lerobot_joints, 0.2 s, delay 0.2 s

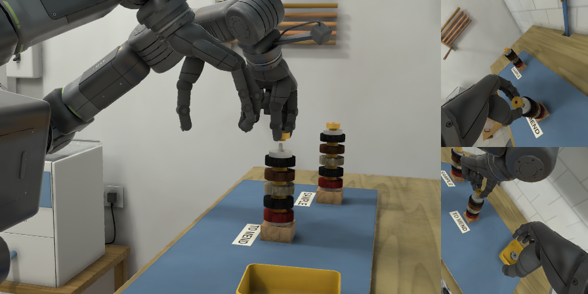R joints 135 35 -89 89 98 -80 35, 539 -103 1120, 0 0 -100, 92 40 0, 67, tips 15 5 124, 21 87 125, 4 88 125, -12 88 122, -27 90 109. L joints 137 0 -119 49 102 -114 116, 595 118 1076, 0 0 -100, -12 -99 0, 21, tips 15 -28 124, 23 -65 125, 6 -64 125, -10 -43 56, -22 -42 51. Torso joints 173. Camera 766 -897 1233, -26 95 -18, 96 27 1
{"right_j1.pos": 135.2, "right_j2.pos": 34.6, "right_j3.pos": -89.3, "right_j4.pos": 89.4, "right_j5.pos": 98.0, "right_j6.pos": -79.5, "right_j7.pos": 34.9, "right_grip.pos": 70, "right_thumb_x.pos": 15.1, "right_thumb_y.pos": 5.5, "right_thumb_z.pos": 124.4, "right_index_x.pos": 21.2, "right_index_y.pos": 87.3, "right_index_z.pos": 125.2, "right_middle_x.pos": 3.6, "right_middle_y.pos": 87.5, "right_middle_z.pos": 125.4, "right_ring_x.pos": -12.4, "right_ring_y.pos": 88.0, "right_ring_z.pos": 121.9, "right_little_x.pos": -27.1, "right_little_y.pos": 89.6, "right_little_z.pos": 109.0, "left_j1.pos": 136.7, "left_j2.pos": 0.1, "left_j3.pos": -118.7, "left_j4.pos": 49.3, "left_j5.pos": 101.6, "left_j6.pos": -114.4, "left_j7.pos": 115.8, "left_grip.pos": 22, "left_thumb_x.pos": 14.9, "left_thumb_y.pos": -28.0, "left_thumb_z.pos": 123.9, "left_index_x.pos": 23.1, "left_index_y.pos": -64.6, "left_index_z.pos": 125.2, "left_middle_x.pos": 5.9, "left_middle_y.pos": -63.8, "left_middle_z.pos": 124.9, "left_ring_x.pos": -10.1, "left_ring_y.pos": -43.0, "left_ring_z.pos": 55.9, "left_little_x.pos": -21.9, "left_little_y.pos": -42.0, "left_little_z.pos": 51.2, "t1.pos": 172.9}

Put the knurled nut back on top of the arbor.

{"right_j1.pos": 135.2, "right_j2.pos": 34.6, "right_j3.pos": -89.3, "right_j4.pos": 89.4, "right_j5.pos": 98.0, "right_j6.pos": -79.5, "right_j7.pos": 34.9, "right_grip.pos": 70, "right_thumb_x.pos": 15.2, "right_thumb_y.pos": 5.3, "right_thumb_z.pos": 124.4, "right_index_x.pos": 21.1, "right_index_y.pos": 88.0, "right_index_z.pos": 125.2, "right_middle_x.pos": 3.6, "right_middle_y.pos": 87.7, "right_middle_z.pos": 125.4, "right_ring_x.pos": -12.4, "right_ring_y.pos": 88.2, "right_ring_z.pos": 121.9, "right_little_x.pos": -27.1, "right_little_y.pos": 89.7, "right_little_z.pos": 109.2, "left_j1.pos": 136.3, "left_j2.pos": 0.8, "left_j3.pos": -118.5, "left_j4.pos": 51.1, "left_j5.pos": 101.5, "left_j6.pos": -113.9, "left_j7.pos": 117.2, "left_grip.pos": 6, "left_thumb_x.pos": 17.7, "left_thumb_y.pos": -43.2, "left_thumb_z.pos": 119.8, "left_index_x.pos": 21.6, "left_index_y.pos": -53.6, "left_index_z.pos": 121.9, "left_middle_x.pos": 5.9, "left_middle_y.pos": -59.9, "left_middle_z.pos": 123.1, "left_ring_x.pos": -10.2, "left_ring_y.pos": -43.2, "left_ring_z.pos": 55.7, "left_little_x.pos": -21.3, "left_little_y.pos": -41.3, "left_little_z.pos": 51.4, "t1.pos": 172.9}
